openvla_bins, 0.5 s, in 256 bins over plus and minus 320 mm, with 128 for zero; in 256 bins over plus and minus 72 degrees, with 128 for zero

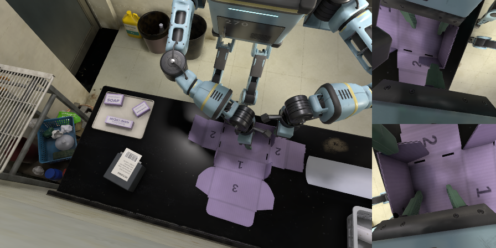R 279 69 955, 38 44 81, -28 89 -35, 60. L 369 31 896, 5 38 93, 28 -89 35, 0. Base. Camera 941, -5 -38 -92

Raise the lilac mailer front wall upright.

128 128 128 128 128 128 141 129 119 123 128 128 128 0 128 128 128
